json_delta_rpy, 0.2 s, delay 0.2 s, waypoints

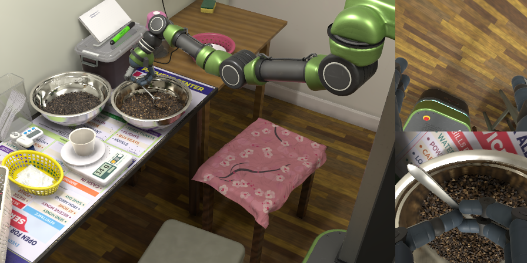R 38 -953 834, 6 -7 -100, -86 51 -9, 0, tips 0 -7 128, 12 6 130, -12 2 129. L 718 221 646, 3 -1 -100, 45 -89 2, 126, tips 0 75 145, 12 -74 147, -12 -74 147. Camera 1275 26 1881, -67 -40 -63, -52 85 1

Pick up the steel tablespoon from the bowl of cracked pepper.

{"right": {"position": {"x": -8.2, "y": -15.2, "z": -16.6}, "rotation": {"roll": 0.7, "pitch": 7.9, "yaw": -1.2}, "thumb": {"thumb_x": 0.0, "thumb_y": 4.7, "thumb_z": -3.5}, "index": {"index_x": 0.0, "index_y": -3.2, "index_z": -1.0}, "middle": {"middle_x": 0.0, "middle_y": -0.5, "middle_z": 0.0}}, "left": {"position": {"x": 0.1, "y": -0.1, "z": 0.0}, "rotation": {"roll": -0.1, "pitch": -0.1, "yaw": 0.0}}}
